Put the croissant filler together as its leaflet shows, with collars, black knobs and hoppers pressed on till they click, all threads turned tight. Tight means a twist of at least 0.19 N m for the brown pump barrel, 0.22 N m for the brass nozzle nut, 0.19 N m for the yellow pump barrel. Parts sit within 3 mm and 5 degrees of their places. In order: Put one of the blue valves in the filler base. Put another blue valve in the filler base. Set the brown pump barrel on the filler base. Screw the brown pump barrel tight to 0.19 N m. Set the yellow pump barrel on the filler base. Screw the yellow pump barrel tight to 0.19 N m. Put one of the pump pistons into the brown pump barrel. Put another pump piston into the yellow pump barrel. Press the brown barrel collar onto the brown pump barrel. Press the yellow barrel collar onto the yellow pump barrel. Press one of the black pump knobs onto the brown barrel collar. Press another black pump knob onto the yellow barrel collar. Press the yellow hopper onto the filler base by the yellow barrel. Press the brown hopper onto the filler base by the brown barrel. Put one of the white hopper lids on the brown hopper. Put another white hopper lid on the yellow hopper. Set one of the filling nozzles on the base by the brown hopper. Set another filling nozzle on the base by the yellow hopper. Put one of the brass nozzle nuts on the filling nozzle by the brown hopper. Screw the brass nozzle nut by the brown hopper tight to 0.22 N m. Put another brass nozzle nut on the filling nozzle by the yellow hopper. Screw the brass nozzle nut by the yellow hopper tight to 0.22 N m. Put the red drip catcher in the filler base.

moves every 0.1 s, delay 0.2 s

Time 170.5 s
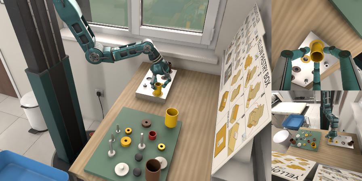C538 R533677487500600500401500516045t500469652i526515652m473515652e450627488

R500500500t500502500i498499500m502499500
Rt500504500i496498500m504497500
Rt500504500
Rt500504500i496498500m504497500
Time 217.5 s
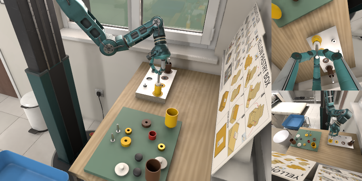C538 R533654487500600500473500596006t500490652i510506652m490506652e467619494

R499522500
R500526500
R500527500
R500526500
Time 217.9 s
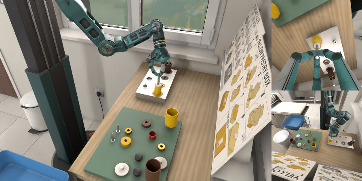C538 R533659486500600500473500596006t500490652i510506651m490506651e465620494

R499524500
R498520500
R497517501
R498515501i482489488m518490488
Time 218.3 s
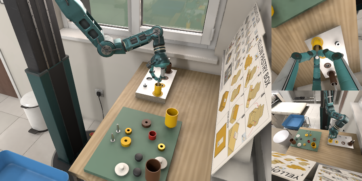C538 R533666486500600500473500596006t500490652i510506651m490506651e464620494

R499512500
R499507500
R499504500
R500502500
